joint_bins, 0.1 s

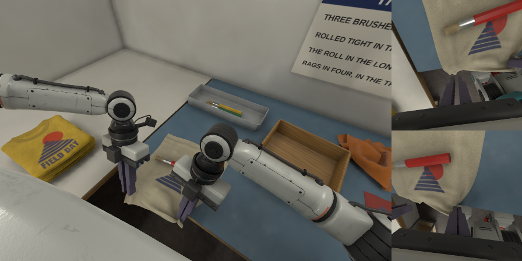R joints 54 -2 -76 91 75 -94 97, 260 127 20, -35 18 -92, -19 -97 -12, 2. L joints 89 72 -114 120 97 -81 39, 256 308 19, -39 -7 -92, -9 -99 11, 11. Torso joints 376. Base. Head 25 48. Camera 141 33 523, 61 28 -74, 42 -91 0

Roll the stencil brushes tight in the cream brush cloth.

128 128 128 128 128 128 128 22 128 128 128 128 128 128 128 22 128 128 128 128 128 128
